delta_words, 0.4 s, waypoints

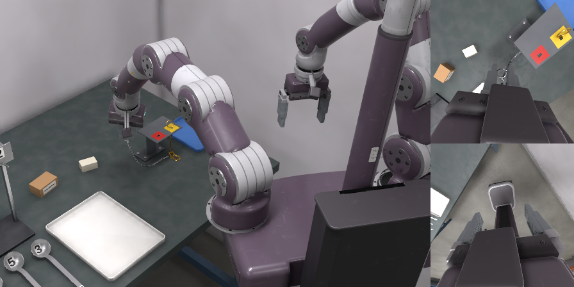R 251 870 1229, 0 100 0, 97 0 22, 94. L -212 1056 1387, -6 95 31, 99 9 -7, 23. Camera 2065, 2 61 79, 100 -4 0

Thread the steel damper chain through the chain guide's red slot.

R right 0 tipaway 0 L left 3 up 99 near 4 tipaway 7 ccw 3 tipleft 3 close 23
